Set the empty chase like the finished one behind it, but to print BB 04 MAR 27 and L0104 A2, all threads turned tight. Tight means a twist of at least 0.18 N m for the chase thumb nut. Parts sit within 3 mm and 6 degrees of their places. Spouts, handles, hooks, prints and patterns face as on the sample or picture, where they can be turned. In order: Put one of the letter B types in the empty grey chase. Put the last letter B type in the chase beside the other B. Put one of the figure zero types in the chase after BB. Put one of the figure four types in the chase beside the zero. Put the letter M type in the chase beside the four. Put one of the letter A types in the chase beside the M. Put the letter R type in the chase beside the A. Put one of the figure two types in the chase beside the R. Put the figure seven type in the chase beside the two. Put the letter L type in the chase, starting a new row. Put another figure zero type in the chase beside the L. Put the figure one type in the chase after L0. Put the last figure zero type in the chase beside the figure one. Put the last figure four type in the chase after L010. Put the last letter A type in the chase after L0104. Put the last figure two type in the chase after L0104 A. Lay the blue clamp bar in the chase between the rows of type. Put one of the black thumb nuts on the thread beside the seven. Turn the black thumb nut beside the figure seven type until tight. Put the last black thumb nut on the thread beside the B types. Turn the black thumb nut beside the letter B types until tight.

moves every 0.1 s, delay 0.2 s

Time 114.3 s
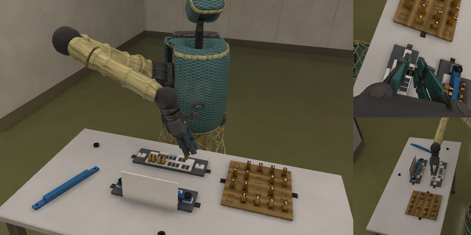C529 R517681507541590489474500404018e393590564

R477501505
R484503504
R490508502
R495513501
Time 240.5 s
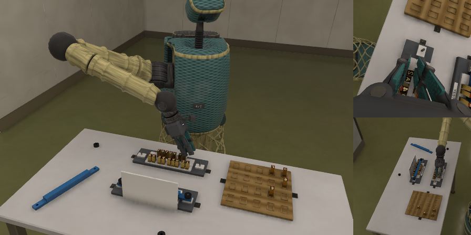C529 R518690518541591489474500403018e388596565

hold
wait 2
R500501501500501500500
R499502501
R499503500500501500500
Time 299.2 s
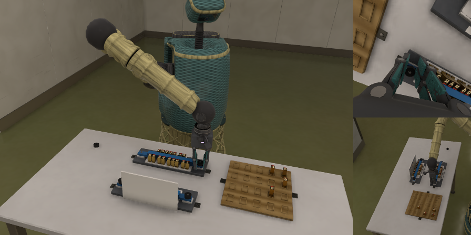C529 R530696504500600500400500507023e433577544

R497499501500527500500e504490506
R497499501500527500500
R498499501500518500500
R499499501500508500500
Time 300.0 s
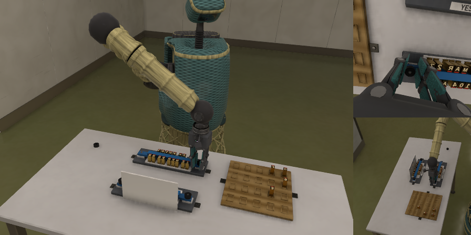C529 R528696504500600499410500545025e436572547

hold
hold
R501500500500498500500
R502500500500488500500
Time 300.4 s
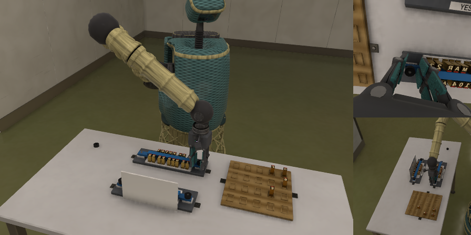C529 R528695504500600500411500545031e435572547

R504500499500475500500
R506501499499463500500
R507500499499454500500
R507500501500450500500
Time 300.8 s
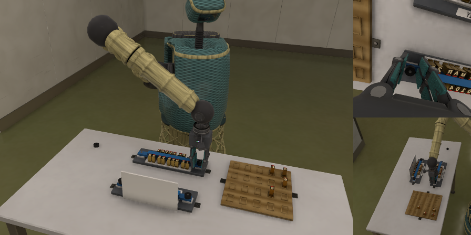C529 R529695504500600500406500534031e434575545

R507500502500451500500
R505500502500459500500
R504500503500468500483
R503500502500482500500
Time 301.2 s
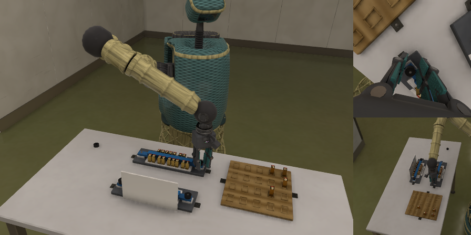C529 R532696504500600500409500459031e429584540

R501500501500494500500
hold
R500500500500501500500
R499500499500510500500
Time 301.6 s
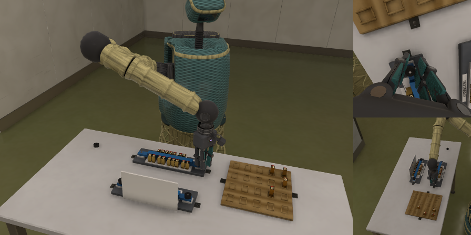C529 R533696505500600500425500434023e428588539

R498500498500521500500
R497500498500527500500
R497500498500528500500
R498500499500518500500
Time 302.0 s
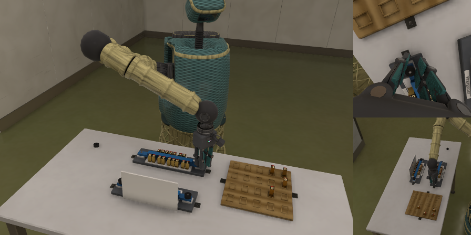C529 R533696505500600501417501444024e429586539

hold
hold
R500499500500502500510
R500499500500502500507
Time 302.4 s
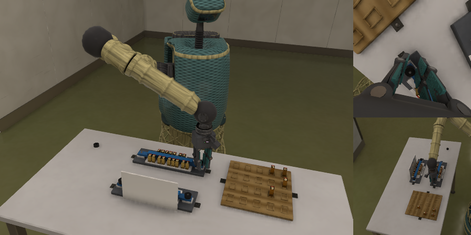C529 R532696504501600500406501466025e430583541

hold
hold
hold
R500495500
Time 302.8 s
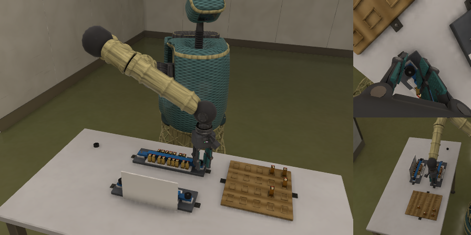C529 R532695504501600500405501468032e430583541

R500488501
R498480502500499500500
R496477502500498500500
R489483504500497501500
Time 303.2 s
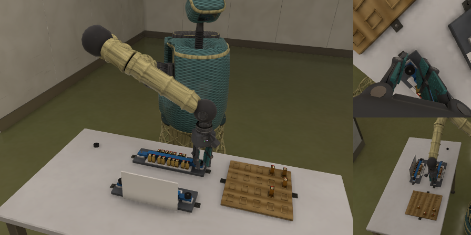C529 R531693504501600500405501468032e429582542

R483491506500495501500
R474497510500492500500
R465499512500490500503
R457500515500488500500
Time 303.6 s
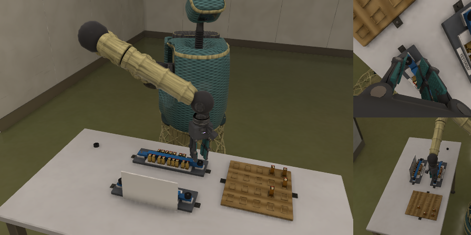C529 R527686506500600500407500463032e424580547

R452500517500486500500
R447500520500485501500
R443500521500484501500
R440500522500483501500
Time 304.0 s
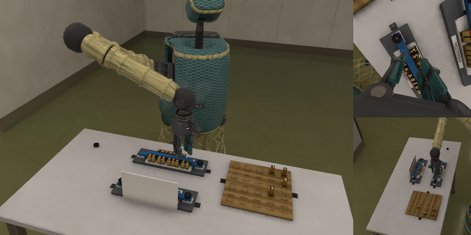C529 R509686512501600500415501447035e405584556

R439500521500482501500
R439501521500482501500
R441500521500482501503e448544551
R442500521501483501500
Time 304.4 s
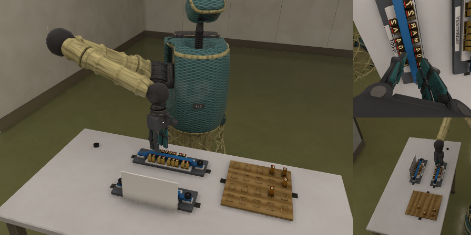C529 R484686521501600499431500428035e380595575

R444500520501484501500
R446500518500484502500
R448500518500485502500
R449500518501485501500
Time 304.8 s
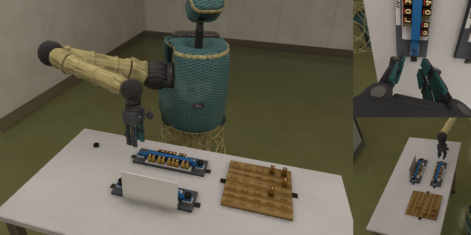C529 R459686531501600500451501413038e359616599

R448500518500485501500
R448501518500485502503
R451502517501486502500
R456504515501487502500e499551533
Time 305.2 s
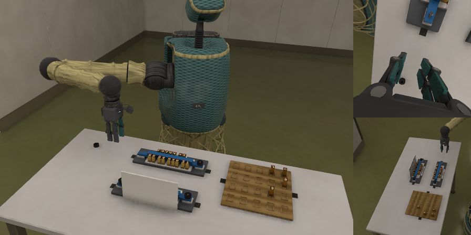C529 R437686539502600499473500404038e349644621

R464509512500489502500e501537530
R470514510500491502500e503529525
R478514507501494501500
R485512505501496501500
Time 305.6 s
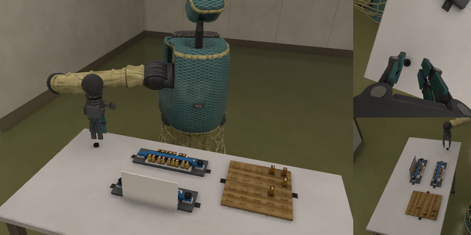C529 R418688545501600500492500400041e348669637

R491511503
R496510502500499501500
R499508501
R500506500
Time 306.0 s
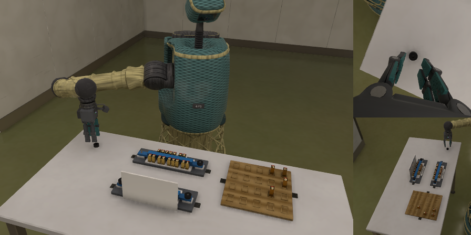C529 R411693548501600500499500400041e349677643

hold
hold
hold
hold
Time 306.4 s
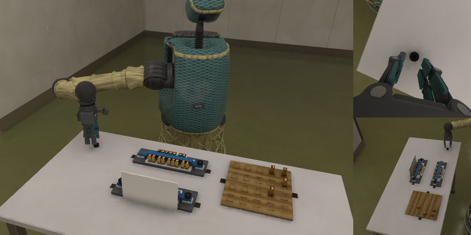C529 R410697548500600500500500400041e350678645

hold
R501500499
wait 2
R501499500500500500497
R501501500
R502504499
R502507499
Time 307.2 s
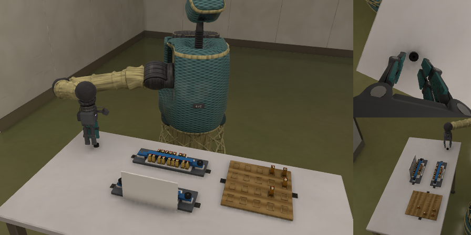C529 R410697548500600500499500400041e350678644

R501509499
R501510500
R501508500
R500505500
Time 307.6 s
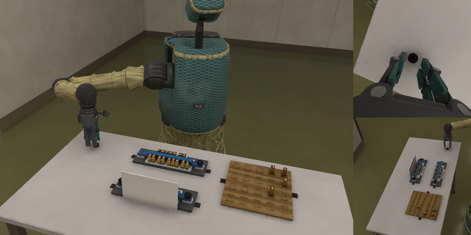C529 R411699548500600500499500400038e350678645

R500503500
R501502500
hold
hold
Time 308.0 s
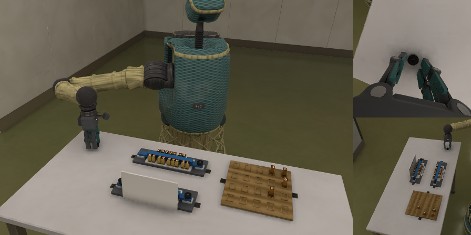C529 R411702548500600500499500400038e350679646

R500499501500500500476
hold
R501500500
hold
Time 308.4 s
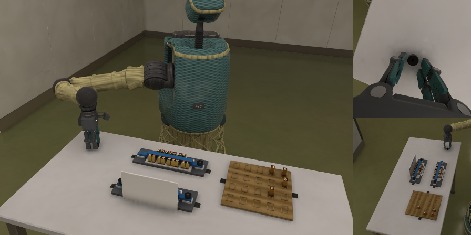C529 R411703548500600500499500400036e350679646

hold
hold
R500494500
R501486500500499500500
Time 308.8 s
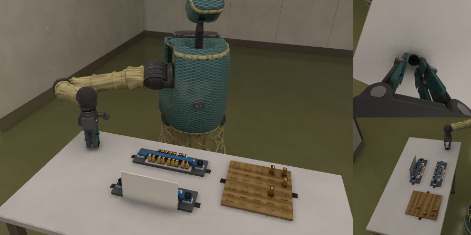C529 R411702548500600500499500400025e350679646

R505475498500496500500
R509468496500493501500
R515471493500489501500
R521480491500485500500
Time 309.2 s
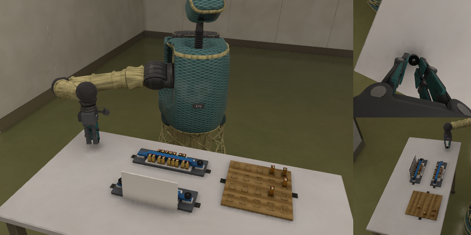C529 R412695547500600500504500400025e349677643

R530490487500478500500
R537496483500472500500
R544499480500467500500
R549499478500464499500
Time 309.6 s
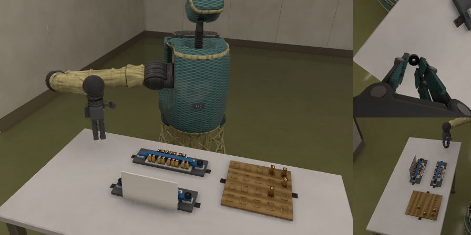C529 R422688542499600500530501405025e348663633

R552500478499462499500
R553500478499462499500
R550499480499464499500
R547499482500467499500
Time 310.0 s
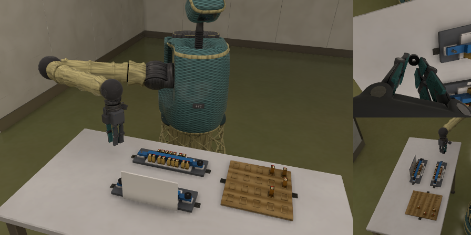C529 R443688533499600500575501434025e351637614

R539500485500472499500
R532501488499477499500
R523503491499483499500
R516504494500488499500
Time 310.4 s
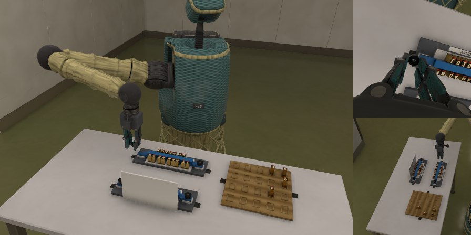C529 R461688525499600501596501474025e361618594

R511505496500492500500
R507504498499495500500
R503503500
R501503500
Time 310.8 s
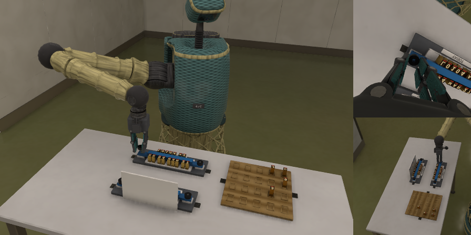C529 R468690523499600500600501490025e366613586

R500503500e500505498
hold
R500501500
hold
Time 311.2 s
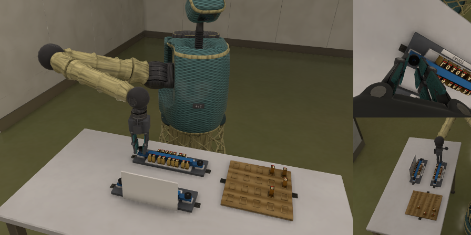C529 R468691523500600500600500491025e366614585

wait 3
R501500500
R501502500
R501503500
R501504500
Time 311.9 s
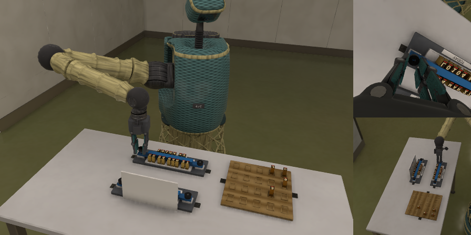C529 R468692523500600500600500491025e366614585

R500504500
R500504500
R500504500
R500504500
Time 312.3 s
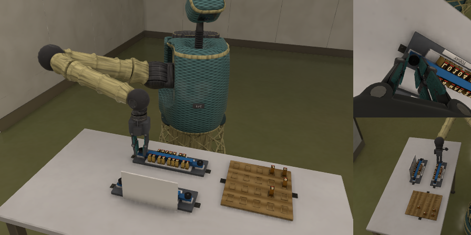C529 R468693522500600500600500491025e366615584

R500504500
hold
hold
R499503500500514500500
R498502501500530500500
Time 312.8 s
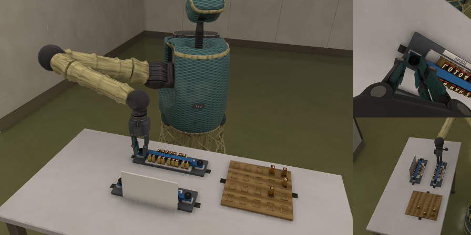C529 R468694523500600500600500491025e366615584

R497502502500542500500
R496502503501549499500
R497502504501552499500
R498502504500553499500
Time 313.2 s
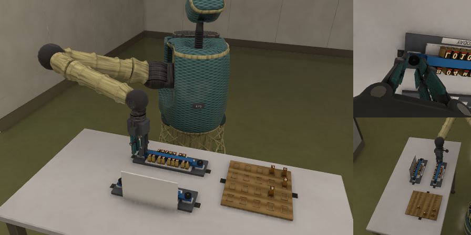C529 R466694523500600500585500447025e366614585

R499502505500553500500e497499505
R500502505500553500500
R501502505500553499500
R502502505500552499500
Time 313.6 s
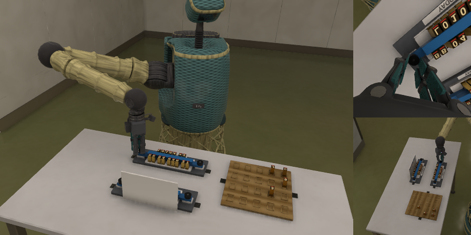C529 R465694525500600500523500403025e365613588

R503502504500551499500
R504502504500550499500
R505502503500551499500e503494499
R506502502501551499500e504493498
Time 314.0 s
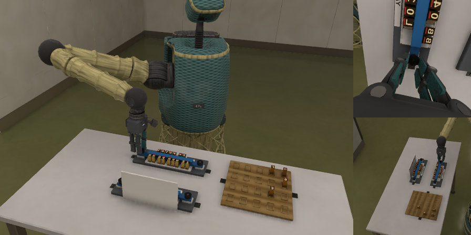C529 R465694528500600500450500414025e365611590

R506502501500550499500e506491497
R507502500500550499500e506490497
R507502499500551499500
R507502498500549499500
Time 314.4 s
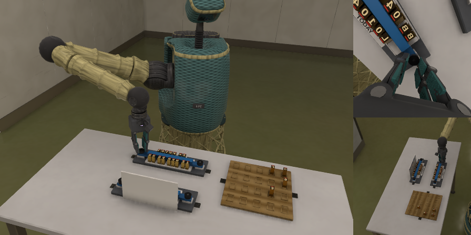C529 R467694529499600500405499470025e367607590

R506502497500543499500
R504502497500534499500
R502502497500519499500
R501502498
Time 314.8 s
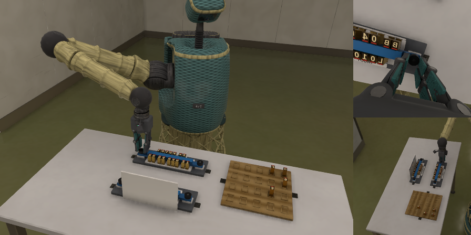C529 R469694529499600500407499536025e370601588

hold
hold
R499501499499485499510
R497500500499470499506e491514504
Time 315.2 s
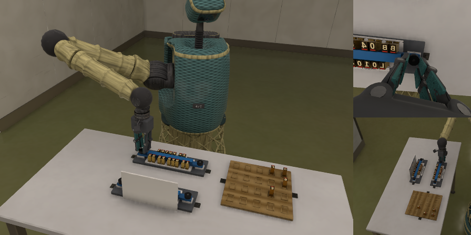C529 R470694529499600501411499545025e371599587

R496499501500459500500
R495499501500453500500
R495500500500450500500
R495500499499449500500
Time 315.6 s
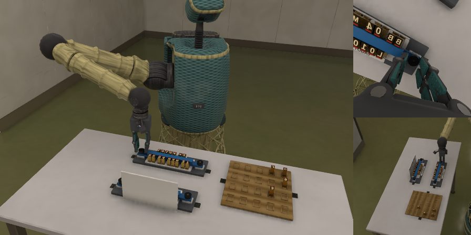C529 R468694529500600500400500500031e369603589

R496500497499450500500e495513501
R497500496500450501500e496512498
R497500495500449501500
R498500495500449500500
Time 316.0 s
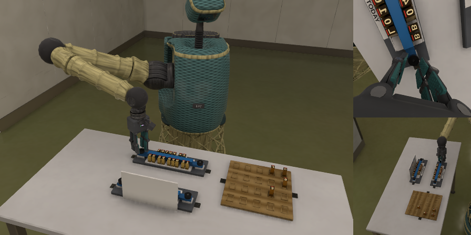C529 R466694528500600500427500432031e366609590

R498499495500450500500
R499499494499450501500
R501500494499449501500
R503500495500449501500
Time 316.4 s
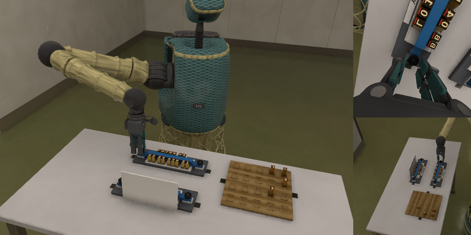C529 R465694526500600500493500400031e365612589

R504500495500448500500
R504500495500448500500
R505500496499447500500e502506493
R506500498499449500500e501506494
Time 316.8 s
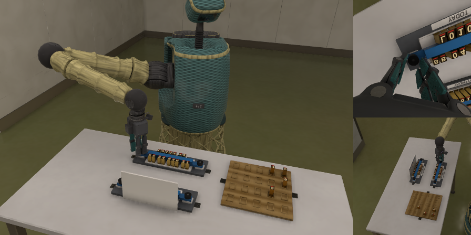C529 R466694524500600500565500424031e365613587

R506500499500455501500e501503494
R504500499500469501494
R501500500500497500500
R497500501500524500493
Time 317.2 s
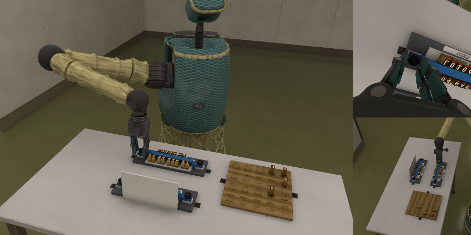C529 R468694523500600500599500484031e366615584

R496500502500542499500
R496500503500550499500
R496500504500552500500
R497500504501552500500
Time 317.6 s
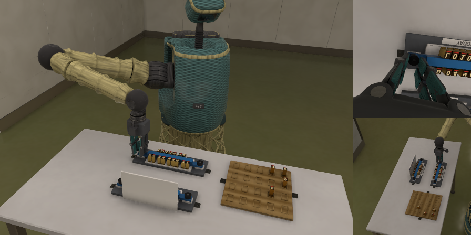C529 R467694523500600500585500448024e366614585

R498500505501552499500e498499506
R499500505500551500500e497499505
R500500506500551500500
R501500506500551499500
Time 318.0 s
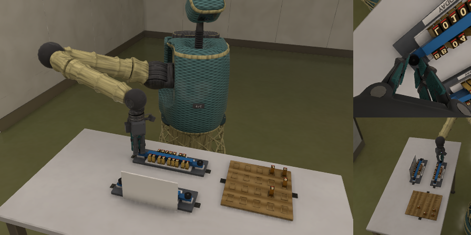C529 R465694525500600500524500403024e365613588

R503500505500551499500
R504500505501551499500
R505500504501551499500
R505500503501551499500e503493499
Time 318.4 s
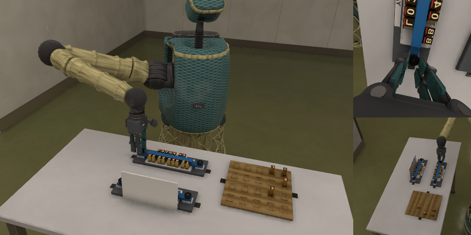C529 R465694528500600500450500413024e365611590

R506500503500551499500e504492499
R507500501500551499500e505490498
R507500500501551499500e507488497
R507500499500550499500e507488497
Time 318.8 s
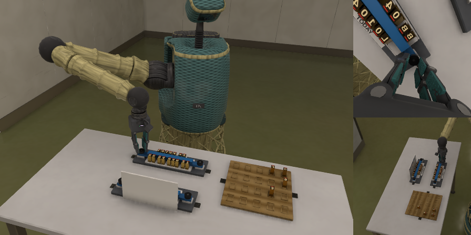C529 R467694529500600500404500472024e367607590

R506500499500544499500
R504500498500531499510
R501500499500504500504
R498500501500476500507
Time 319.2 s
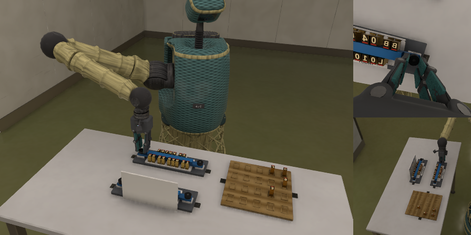C529 R470694529500600500408500538024e370602588

R496499501500459500500
R494500501499452500500
R495500499499449500500
R495500499500449500500e493515502
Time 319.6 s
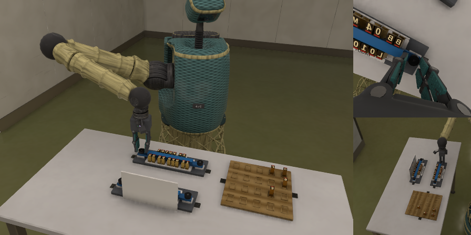C529 R468694529500600500400500502031e369603589

R496500497500449501500e494514500
R496500496500449501500
R497499495500449501500
R498500495500449500500
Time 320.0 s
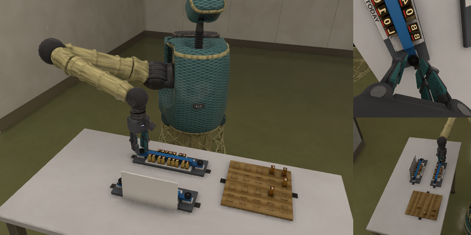C529 R466694528500600500427500432031e366609590

R499500495500449500500
R499500494499449500500
R501500494499449501500
R503500495500449501500
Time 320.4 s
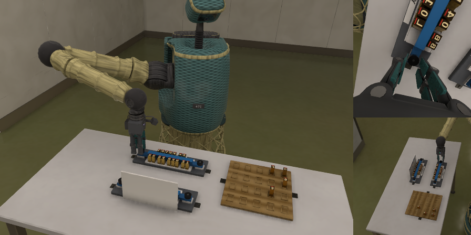C529 R465694526500600500494500400031e365612589

R504499495500449501500e501505493
R504499495500448500500
R505500497500447500500
R506501497499449500500
